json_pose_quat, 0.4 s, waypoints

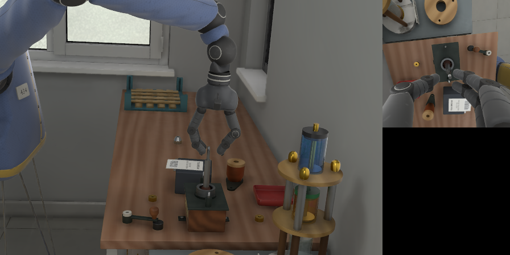R 741 -276 217, -3 0 -100, -100 6 3, 28, tips 0 -26 176, 15 24 178, -15 24 178. Base. Camera 702 -1703 737, -1 95 -31, 100 3 6
{"arm": {"position": [0.741, -0.276, 0.217], "rotation": [0.011, 0.686, -0.727, -0.010], "gripper": 0.028, "thumb": [0.000, -0.026, 0.176], "index": [0.015, 0.024, 0.178], "middle": [-0.015, 0.024, 0.178]}, "base": [0.000, 0.000, 0.000]}

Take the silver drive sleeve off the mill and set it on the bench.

{"arm": {"position": [0.740, -0.285, 0.134], "rotation": [0.015, 0.744, -0.667, -0.009], "index": [0.015, 0.025, 0.178], "middle": [-0.015, 0.025, 0.178]}}
